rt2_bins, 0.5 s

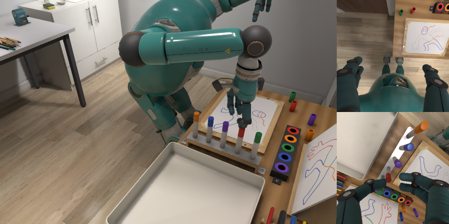R 465 -453 967, -4 6 -100, -57 82 7, 24, tips 0 -21 129, 12 20 131, -12 20 130. L 372 23 1128, 0 0 -100, 0 -100 0, 126, tips 0 75 145, 12 -74 147, -12 -74 147. Base. Camera 594 -1041 1424, -41 68 -60, 86 51 -1

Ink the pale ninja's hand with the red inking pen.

0 141 128 124 127 127 126 206 128 128 128 128 128 128 128 128 128 128 128 128 128 128 128 0 128 128 128 128 128 128 128 128 128 128 128 128
